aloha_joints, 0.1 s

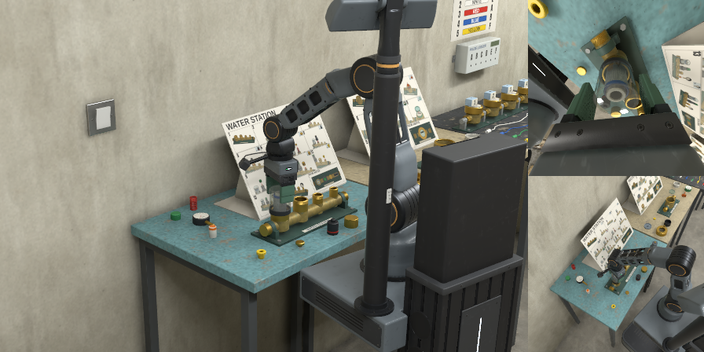R joints -15 7 121 0 52 113, 408 94 123, 0 0 -100, 99 -13 0, 67. Torso joints 481. Camera -1162 1212 885, 78 -53 -35, -56 -83 0
[-0.265, 0.121, 2.120, -0.003, 0.900, 1.971, 0.71, 0.481]

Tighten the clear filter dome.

[-0.263, 0.121, 2.119, -0.002, 0.899, 1.532, 0.71, 0.481]
